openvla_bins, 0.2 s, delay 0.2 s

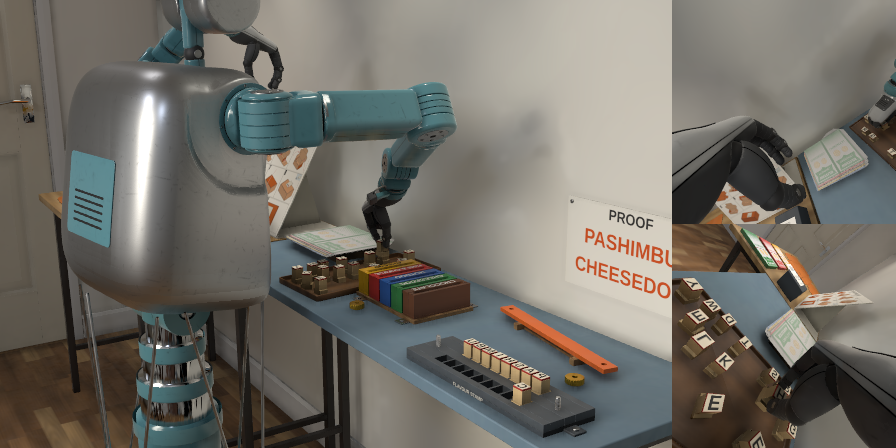R 104 38 1951, 18 93 32, -51 -19 84, 5, tips 15 32 124, 16 59 125, 6 44 68. L -168 -324 1982, 2 97 24, -77 17 -61, 39, tips 15 -19 124, 24 -74 125, 6 -74 125. Base. Camera 589, -3 -97 -24

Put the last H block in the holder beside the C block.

132 132 107 128 165 137 0 128 128 128 128 128 128 128 128 126 128 128 128 128 128 128 105 128 128 128 128 128 128 128 128 128 128 128 128
